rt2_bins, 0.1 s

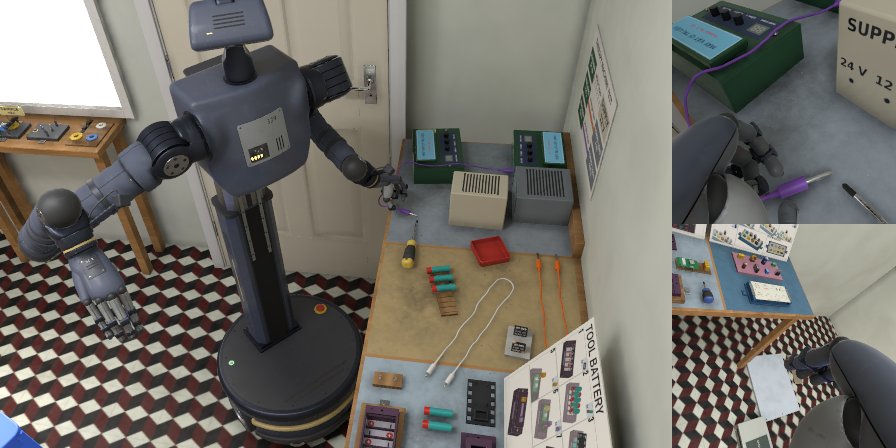R 378 -474 426, 0 0 -100, 100 0 0, 96, tips 15 -12 123, 21 106 124, 4 106 125, -13 107 122, -28 104 102. L 163 388 45, 41 11 -90, 36 -93 5, 11, tips 17 -28 106, 17 -66 108, 6 -43 74, -10 -40 66, -21 -39 60. Base. Camera 1248 -531 1311, -62 39 -68, 59 81 -7

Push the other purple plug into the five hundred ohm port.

0 128 128 128 128 128 128 0 128 128 128 128 128 128 128 128 128 128 128 128 128 128 128 127 131 120 127 129 129 224 128 128 128 128 128 128 128 128 128 128 128 128 128 128 128 128 128 128
